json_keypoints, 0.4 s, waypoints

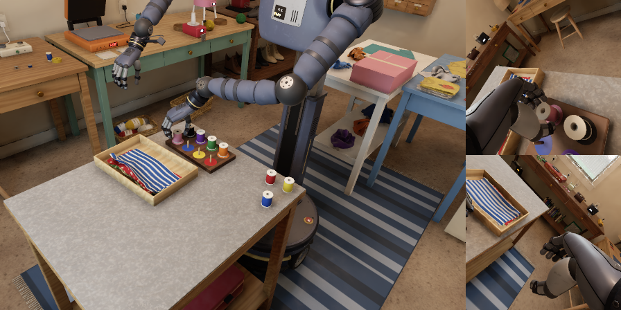R 479 -440 952, 8 3 -100, 95 28 9, 52, tips 15 13 124, 21 80 125, 3 80 126, -13 80 122, -27 83 109. L 449 -187 838, 0 0 -100, -78 62 -1, 41, tips 15 -19 124, 21 -75 125, 3 -75 126, -13 -73 122, -28 -75 110. Base. Camera 1101 669 1525, -61 -53 -59, -69 72 7
{"right": {"points": [469.3, -443.2, 1071.7, 445.0, -450.0, 949.0, 513.9, -429.4, 955.4], "thumb": [15.1, 12.9, 124.3], "index": [21.3, 80.2, 125.4], "middle": [3.5, 80.0, 125.6], "ring": [-12.6, 80.4, 121.8], "little": [-27.2, 82.8, 109.0]}, "left": {"points": [448.7, -187.0, 957.6, 425.2, -168.3, 837.4, 473.2, -206.7, 837.8], "thumb": [15.2, -18.7, 124.4], "index": [21.3, -75.2, 125.1], "middle": [3.3, -75.0, 125.6], "ring": [-12.7, -73.4, 121.9], "little": [-27.8, -75.2, 109.5]}, "base": [0.0, 0.0, 0.000]}

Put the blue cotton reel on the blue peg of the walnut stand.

{"right": {"points": [469.3, -443.2, 1071.8, 445.2, -450.0, 949.1, 513.7, -429.5, 955.5], "thumb": [15.2, 13.0, 124.3], "index": [21.2, 79.8, 125.4], "ring": [-12.5, 80.1, 121.7], "little": [-27.2, 82.9, 109.0]}, "left": {"points": [448.6, -187.1, 961.7, 422.9, -166.7, 841.5, 475.2, -208.5, 841.9], "thumb": [15.3, -15.7, 124.3], "index": [21.3, -77.5, 125.0], "middle": [4.3, -77.4, 125.6], "ring": [-12.7, -78.0, 121.7], "little": [-27.6, -80.0, 109.3]}}
